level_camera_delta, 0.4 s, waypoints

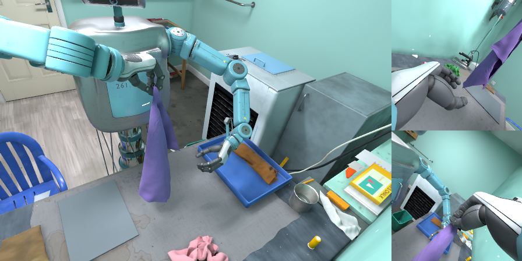R -91 295 508, 21 92 33, 69 -38 61, 0, tips 12 46 123, 20 50 125, 4 55 127. L 75 638 591, -93 34 -11, -12 0 99, 35, tips 15 -22 124, 21 -71 125, 4 -71 125. Base. Camera 814, 6 64 77, 100 -9 0

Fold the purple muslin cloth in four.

R501500498515518499500t507520491i499487494m501490495 L500500500t500500500i500500500m500500500
